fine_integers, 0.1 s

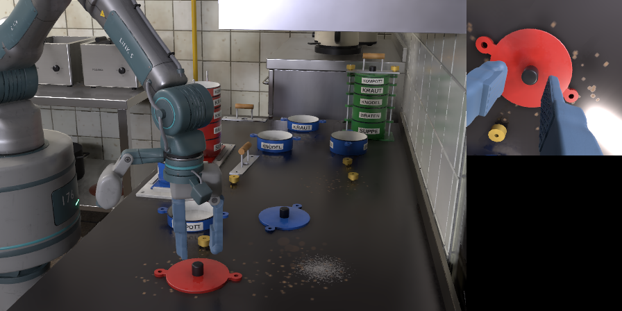R 548 -373 57, 0 0 -100, -96 -29 0, 40. Base. Camera 737 -1196 505, -12 94 -32, 99 13 0
54822,-37268,5656,25237,-18664,-41,4000,0,0,0

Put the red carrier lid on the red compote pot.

54795,-37273,5320,25228,-18657,-19,4000,3,17,0
